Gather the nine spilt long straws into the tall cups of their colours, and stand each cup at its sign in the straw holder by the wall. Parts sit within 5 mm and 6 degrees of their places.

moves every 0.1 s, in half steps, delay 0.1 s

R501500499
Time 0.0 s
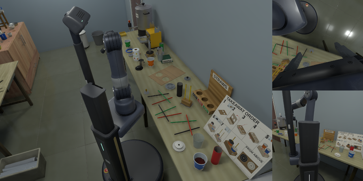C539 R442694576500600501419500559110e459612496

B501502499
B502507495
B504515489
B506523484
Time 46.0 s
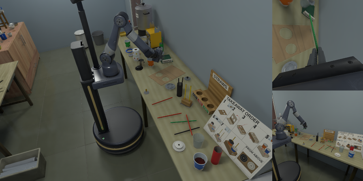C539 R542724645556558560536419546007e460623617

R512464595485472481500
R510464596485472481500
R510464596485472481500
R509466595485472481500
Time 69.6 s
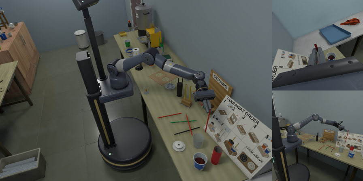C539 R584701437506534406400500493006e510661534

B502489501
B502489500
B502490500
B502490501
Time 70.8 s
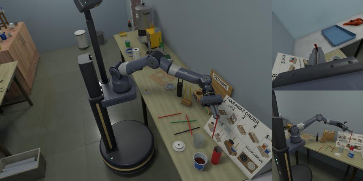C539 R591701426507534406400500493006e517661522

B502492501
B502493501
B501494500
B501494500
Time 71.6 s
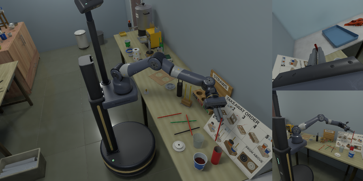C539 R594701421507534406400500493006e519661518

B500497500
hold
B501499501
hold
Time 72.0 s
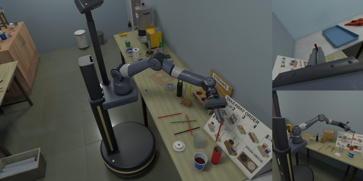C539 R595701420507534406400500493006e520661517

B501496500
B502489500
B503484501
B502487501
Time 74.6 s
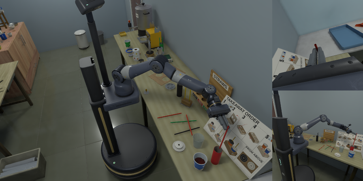C539 R601711414520534408403495477006e522663510

R497568503
R497578503
R499578501
R499574501
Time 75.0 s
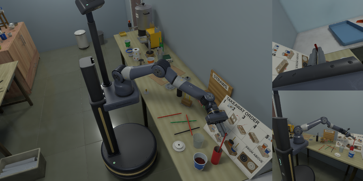C539 R601728414520534408403495477006e525672508

R497562500
R497552500
R497538500
R499524501
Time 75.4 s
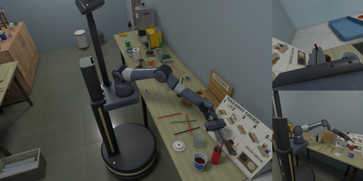C539 R601740414520534408403495477006e527680507

R499510501
R497504503
hold
hold
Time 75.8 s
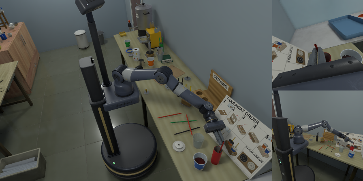C539 R601742414520534408403495477006e527681507

hold
hold
hold
R497496500
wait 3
R499496501500500500511
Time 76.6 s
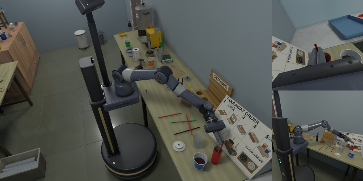C539 R601742414520534408403495477006e527681506

hold
hold
hold
R496490510
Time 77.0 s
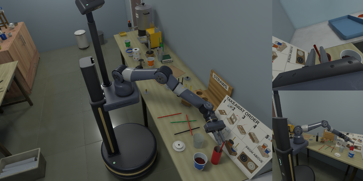C539 R601742414520534408403495477017e527681506

R493474521
R490462541503500500500
R482464562508502500500
R475482580514504500500
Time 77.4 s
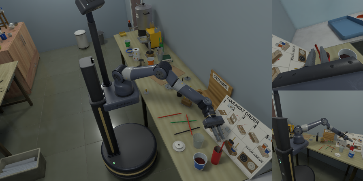C539 R599736422520537409403495477017e526669511

R471512596521506502500
R466534603528508503500
R465544604531510503500
R465548604533510502507
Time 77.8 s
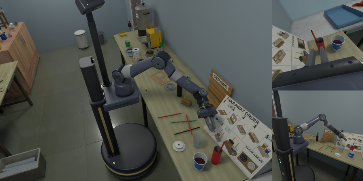C539 R593742444515553417402498482017e524658520

R465550601531508500500
R465550601530508502500
R466552603531508503500
R466552603531508503500
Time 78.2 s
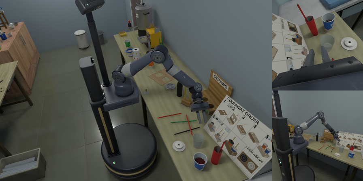C539 R586753466510571430401500487024e524653527

R465550601531508503500
R466548600530508502500
R466550603531508500500
R468548599530508502500
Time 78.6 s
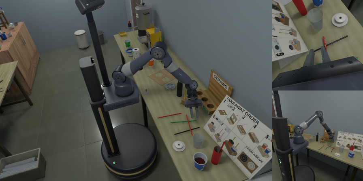C539 R578764489505585448400501493024e524650533

R469544592527508502500
R474536576524506502500
R479526559518504502500
R487516538511504500500
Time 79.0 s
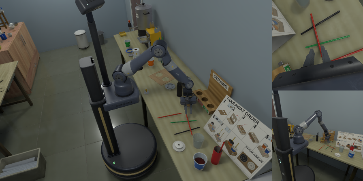C539 R573773506502593463400501497024e524650537

R493508518
hold
hold
hold
hold
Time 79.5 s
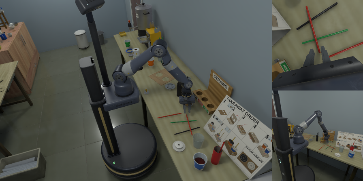C539 R572774508501594465400501498024e525650538

hold
R499500499
hold
R499500499
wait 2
R500520497
R499540496
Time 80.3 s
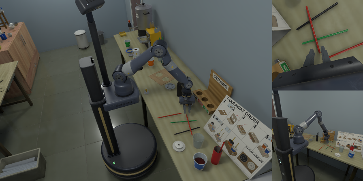C539 R572776507501594465400501498024e526651538

R499544496
R499536496500500500487
R499526499
R499516499
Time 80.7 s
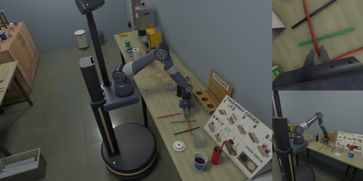C539 R572784506501594465400501499014e529657536

R500506500
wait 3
R497500500
hold
hold
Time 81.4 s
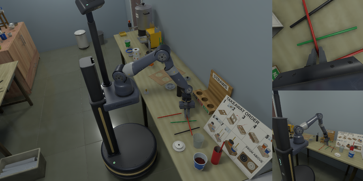C539 R573785506501594465400501498011e530658536

hold
R497498500500500500497
hold
hold
hold
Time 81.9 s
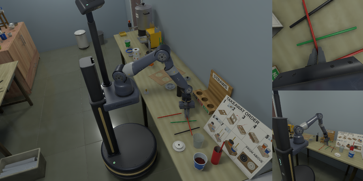C539 R572785506501594465400501498007e530658536

R500488500
R500466500501500499500
R500446494504506496500
R500430486509514492500
R500426477514522486500
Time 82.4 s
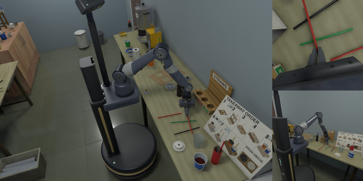C539 R573777506502594467400503502007e524650535

R500430472517526483500
R503434466519526482500
R508436462519526482500
R510438456520528480500
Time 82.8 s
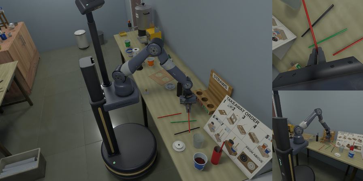C539 R573762499509597479403514522007e514641529

R513444453519526479500
R515444449519526479500
R516448448519524479500
R518448444520524478500
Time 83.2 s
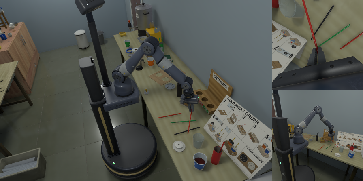C539 R576749489522597490413524543007e507637523

R519452442519524476500
R521454441519524476500
R521456441519524476500
R521456438519524476500
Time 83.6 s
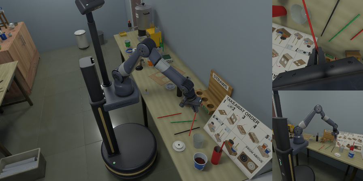C539 R581738475538593499427530562007e502637515

R519458439519522476500
R519458437519522476500
R518458435519522476500
R518458435520522475500
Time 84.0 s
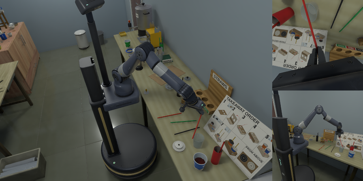C539 R585729461554584505445531577007e499640508

R516458437520522475500
R515460435519522476500
R515460435519522476500
R514464434520522475500
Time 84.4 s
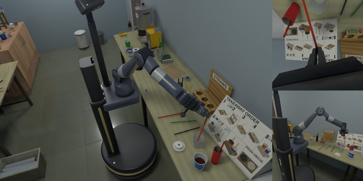C539 R589720447569572506464527589007e498644500

R514464434520524475500
R512466435519522476500
R512466432519522476500
R512470432520524475500
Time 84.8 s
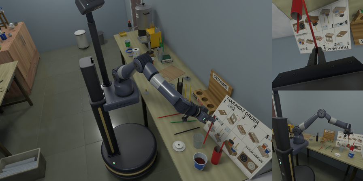C539 R592713432582557504483517597007e497651492

R511474434520524475500
R509480438517520475500
R509484441516520476500
R509488449514518480500
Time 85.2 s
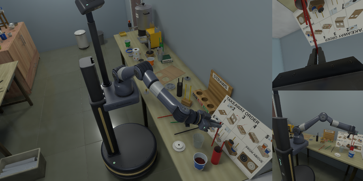C539 R595708417591541497502503600007e497660486

R506490460511514486500
R502494476507508490500
hold
hold
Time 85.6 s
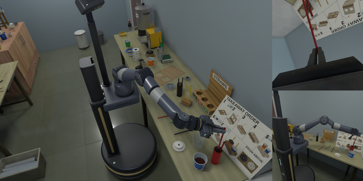C539 R596706410594533492510495599007e497665483

hold
hold
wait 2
R500498506
hold
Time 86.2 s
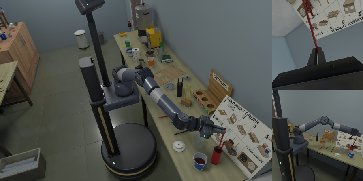C539 R596706410594533492510495599007e497665483

hold
hold
R499516499
R499536499
R497554500
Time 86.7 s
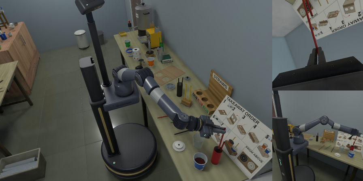C539 R596709410594533492510495599007e497667482

R499564501
R500572503
R500578503
R499574501
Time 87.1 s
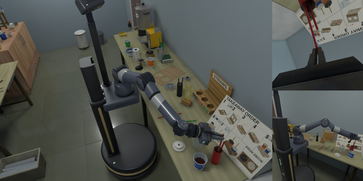C539 R596724410594532492510495599007e499675480

R499570501
R497558503
R497546503
R499530501
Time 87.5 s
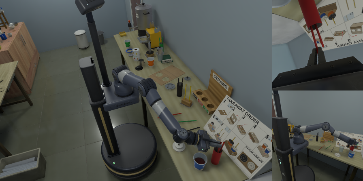C539 R596739410594532492510495599007e500683478

R499520501
hold
hold
R500498503
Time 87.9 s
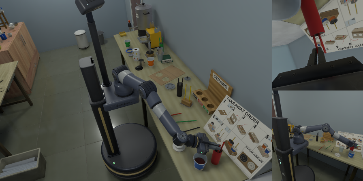C539 R596742409594532492510495599007e500685478

hold
R500498503500500500510
R499498501
hold
hold
